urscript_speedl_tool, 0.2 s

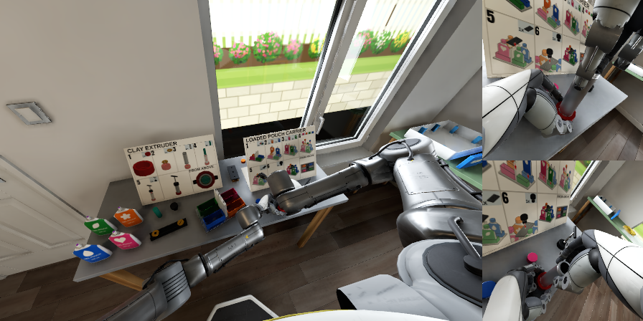R 206 638 420, -1 100 0, 79 1 61, 25, tips 15 29 134, 26 70 135, 7 71 135, -11 47 60. L 203 727 421, 82 57 -3, -3 0 -100, 26, tips 14 -20 134, 16 -76 136, 7 -48 68, -11 -47 60. Camera 743, 0 69 72, 100 0 0

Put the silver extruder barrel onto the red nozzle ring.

speedl(in_tool([-0.005, -0.002, -0.001, 0.00, -0.02, -1.12]), a=5) # right
rq_move(192) # right
set_thumb([0.000, 0.000, 0.000]) # right
set_index([0.000, 0.000, 0.000]) # right
set_middle([0.000, 0.000, 0.000]) # right
set_ring([0.000, 0.000, 0.000]) # right
speedl(in_tool([0.000, 0.000, 0.000, 0.00, 0.00, 0.00]), a=5) # left
rq_move(229) # left
set_thumb([0.000, 0.000, 0.000]) # left
set_index([0.000, 0.000, 0.000]) # left
set_middle([0.000, 0.000, 0.000]) # left
set_ring([0.000, 0.000, 0.000]) # left
